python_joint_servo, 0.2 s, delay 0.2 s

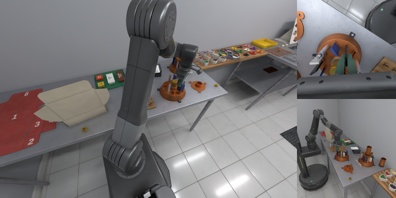R joints 55 37 76 0 66 96, 309 -475 135, 0 0 -100, -48 87 0, 5. Torso joints 418. Base. Head -26 49. Camera -100 -36 636, 59 -28 -76, -43 -90 0
arm.servo_j([0.965, 0.653, 1.332, -0.002, 1.156, 1.671])
arm.gripper.move(0.005)
torso.move(0.418)
base.move(0.000, 0.000, 0.000)
head.move(-0.450, 0.863)

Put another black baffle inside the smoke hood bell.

arm.servo_j([0.964, 0.664, 1.344, -0.001, 1.134, 1.671])
arm.gripper.move(0.006)
